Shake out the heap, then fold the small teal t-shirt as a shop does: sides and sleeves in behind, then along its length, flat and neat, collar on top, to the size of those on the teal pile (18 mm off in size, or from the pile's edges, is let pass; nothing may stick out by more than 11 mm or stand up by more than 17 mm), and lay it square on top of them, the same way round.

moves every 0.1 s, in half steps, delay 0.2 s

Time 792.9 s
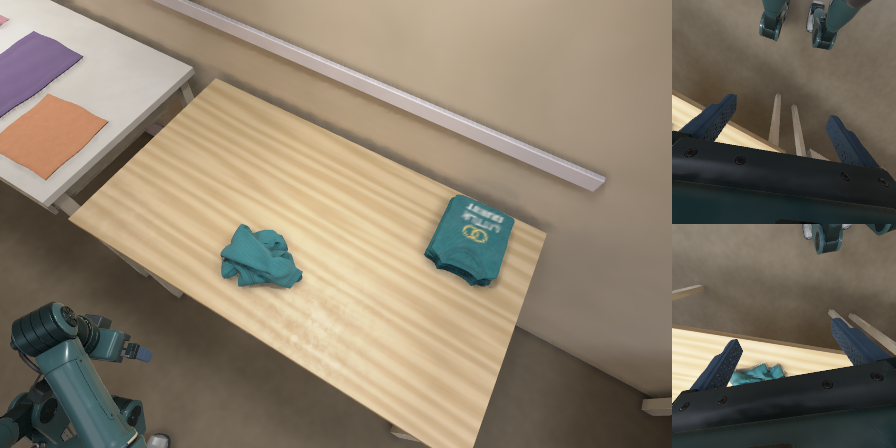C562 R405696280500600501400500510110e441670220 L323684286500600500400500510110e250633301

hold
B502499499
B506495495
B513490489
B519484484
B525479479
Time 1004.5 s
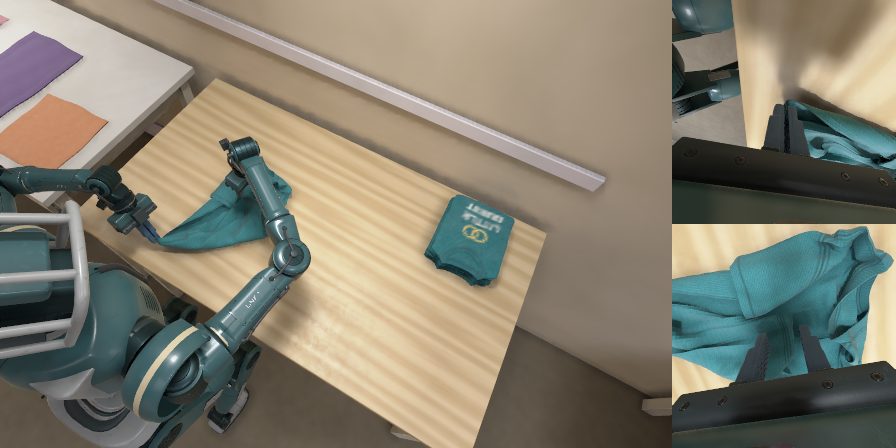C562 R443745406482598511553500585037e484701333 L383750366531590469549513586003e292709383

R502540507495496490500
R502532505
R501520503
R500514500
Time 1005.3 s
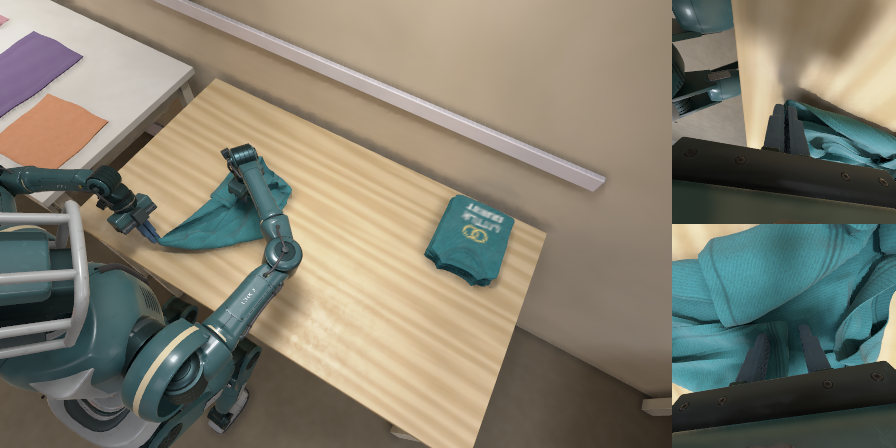C562 R443756407488599507551500586037e480704335 L383750366531590469549513586003e292709383

hold
hold
R500500500500500500494
hold
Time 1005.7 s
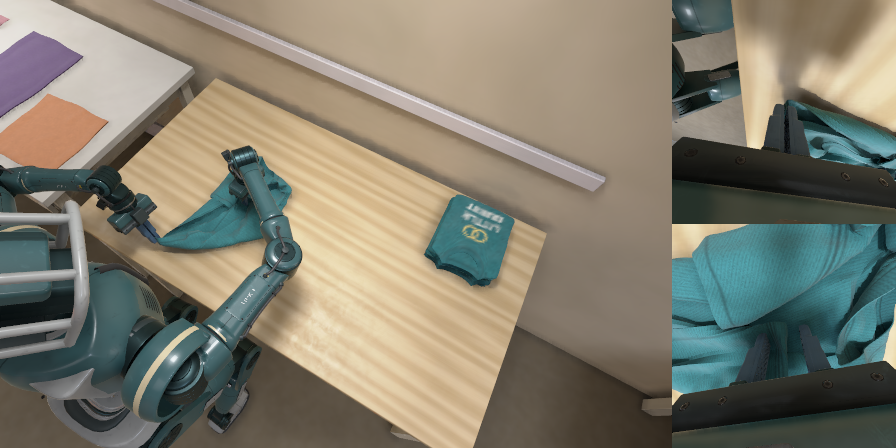C562 R443757407488599507551500586037e480705335 L383750366531590469549513586003e292709383

hold
hold
R500500500500500500493
hold
R500500500500500500493
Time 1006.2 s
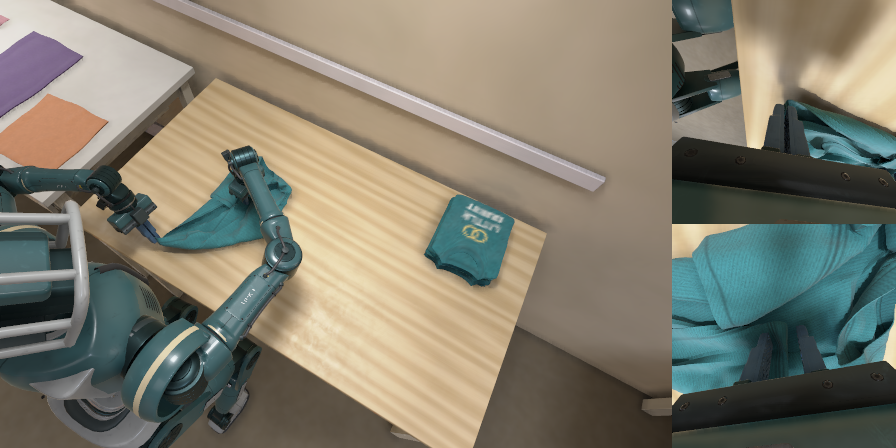C562 R443757407488599507551500586027e480705335 L383750366531590469549513586003e292709383

hold
R500500500500500500483
hold
hold
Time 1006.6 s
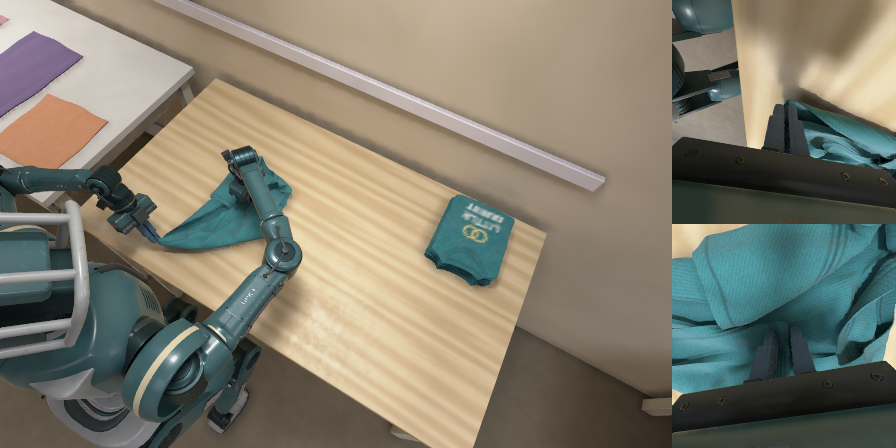C562 R443757407488599507551500586013e480705335 L383750366531590469549513586003e292709383

hold
hold
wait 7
R504488495
R507476487501500503500
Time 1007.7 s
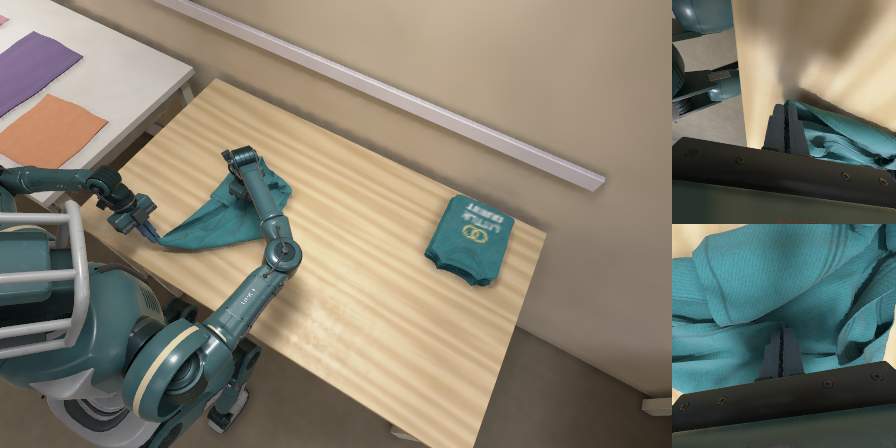C562 R443757407488599507551500586002e480705335 L383750366531590469549513586003e292709383

R507468486
R505470485501500504500
R505470485501500504500
R507470486503498503500
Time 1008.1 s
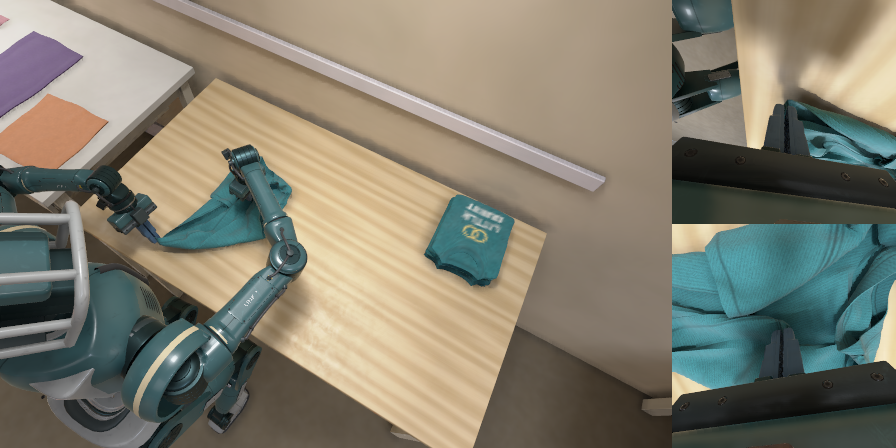C562 R445751404486599508551500586002e484704333 L383750366531590469549513586003e292709383

R507470487503500503500
R507470487501500503500
R507472486501500503500
R505472487501500504500
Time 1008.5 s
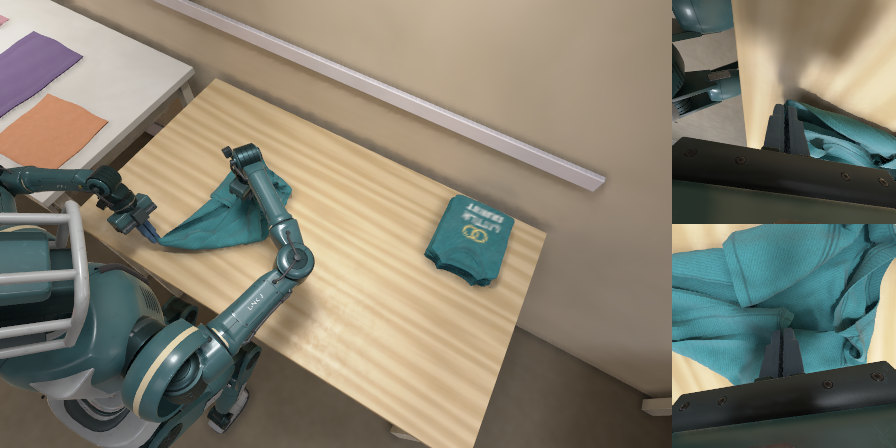C562 R446745401484598510550500586002e488702330 L383750366531590469549513586003e292709383

R503482491
hold
hold
hold
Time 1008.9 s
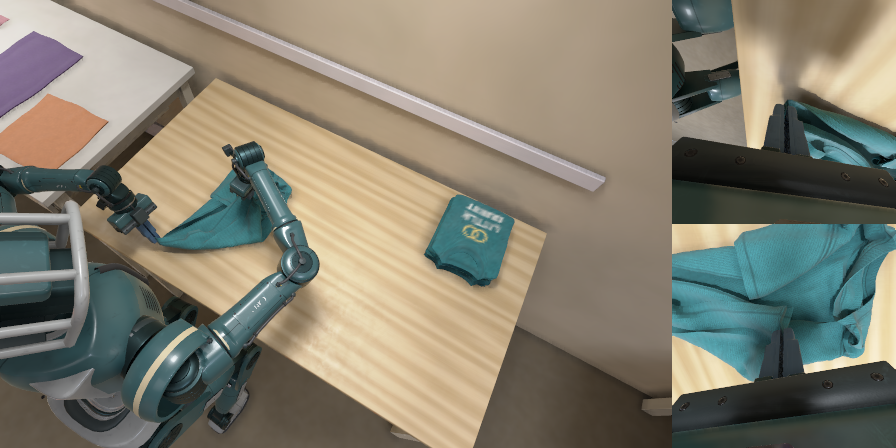C562 R447741399482598510550500586002e490700328 L383750366531590469549513586003e292709383

R511482474507500509500 L506474513503500497500
R521462448512500519500 L512448526506500494500
R528450433515500524500 L515434531507500492500
R524450432513500524500 L514436533507500492500
R523450434513500524500 L514436533507500492500
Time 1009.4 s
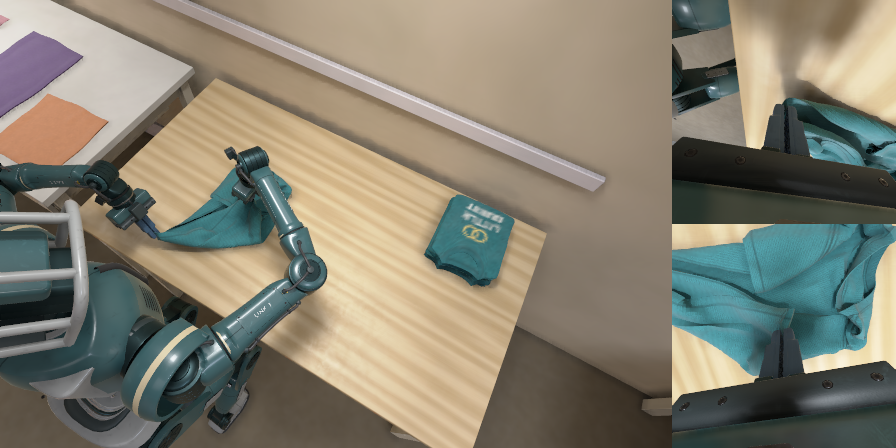C562 R449737394476596515550499586002e496701322 L385744368533590471550510586003e292708384

R523452434513498524500 L514438533505500493500
R526450433512498526500 L514436533505500493500
R523448436512500526500 L514436533507500492500
R517438457512500521500 L515430529507500492500
